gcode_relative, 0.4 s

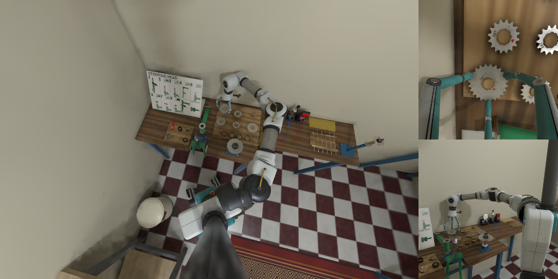R 656 -417 796, 0 0 -100, -47 88 0, 81, tips 0 -46 199, 41 24 199, -41 24 199. Base. Camera 107 -32 1784, 33 -14 -93, -41 -91 0

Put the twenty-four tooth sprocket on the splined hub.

G91 G1 X-1.2 Y0.8 Z29.5 A0.0 B0.1 C3.6 S66.0
